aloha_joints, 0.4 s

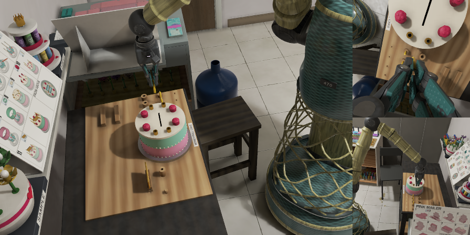R joints 152 -8 -43 113 31 -54 75, 585 -501 220, 0 0 -100, 76 -65 0, 6. Torso joints 521. Camera 1337 366 1104, -50 -52 -69, -64 76 -11
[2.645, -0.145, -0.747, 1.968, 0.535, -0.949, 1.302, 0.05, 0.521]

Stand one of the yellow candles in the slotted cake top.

[2.580, -0.218, -0.657, 1.865, 0.597, -1.001, 1.427, 0.00, 0.521]
